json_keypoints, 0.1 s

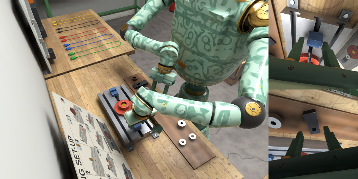R 311 46 61, 31 15 -94, -45 89 0, 47. L 487 148 70, 0 -31 -95, 100 -1 0, 43. Base. Camera 694 545 688, -33 -65 -69, -88 48 -3
{"right": {"points": [273.7, 27.3, 173.6, 326.6, 15.8, 61.3, 296.0, 75.8, 60.9]}, "left": {"points": [487.4, 185.0, 183.6, 518.4, 147.2, 69.6, 455.8, 148.2, 69.5]}, "base": [0.0, 0.0, 0.000]}

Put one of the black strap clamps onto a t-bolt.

{"right": {"points": [273.5, 27.3, 173.6, 326.3, 15.9, 61.4, 295.7, 75.9, 61.0]}, "left": {"points": [484.4, 186.7, 218.8, 517.1, 149.5, 104.7, 451.6, 153.4, 103.5]}, "base": [0.0, -0.1, 0.000]}
